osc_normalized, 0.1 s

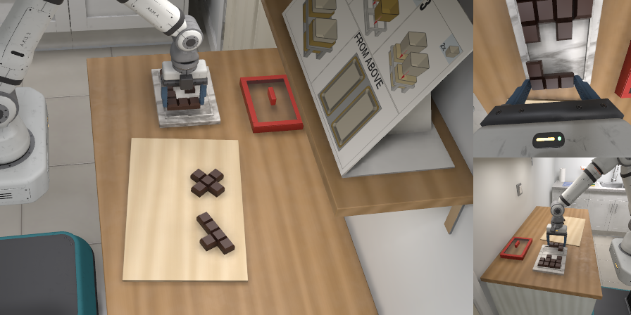R 530 78 920, 0 0 -100, 100 0 0, 88. Base. Camera 294 -1388 2303, 18 66 -73, 98 -18 8

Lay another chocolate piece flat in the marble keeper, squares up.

[0.006, 0.002, -0.011, 0.000, 0.000, -0.007, -0.50, 0.000, 0.000, 0.000]
